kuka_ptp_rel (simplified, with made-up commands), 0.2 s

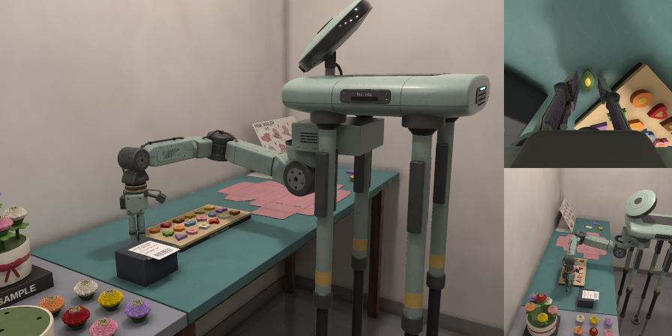R joints 10 99 -87 100 100 -91 52, 616 332 836, 0 0 -100, 62 -79 0, 34. Torso joints 588. Base. Camera -382 1212 1331, 54 -81 -22, -83 -55 -2

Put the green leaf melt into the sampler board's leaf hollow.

PTP_REL {A1 -0.26, A2 -0.36, A3 -0.59, A4 0.12, A5 -0.69, A6 0.15, A7 0.26}
GRIP(19.0)
